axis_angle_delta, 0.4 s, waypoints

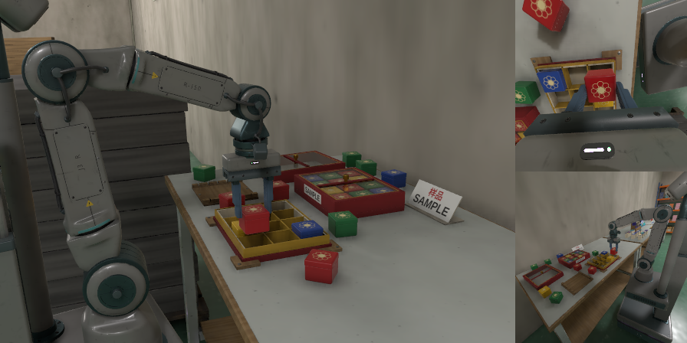R 351 -5 103, 1 0 -100, -98 19 0, 53. Base. Camera -89 -847 453, 46 85 -27, 88 -48 -3

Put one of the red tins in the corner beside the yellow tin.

position: 0.0 -0.1 -3.4; gripper: 4.7
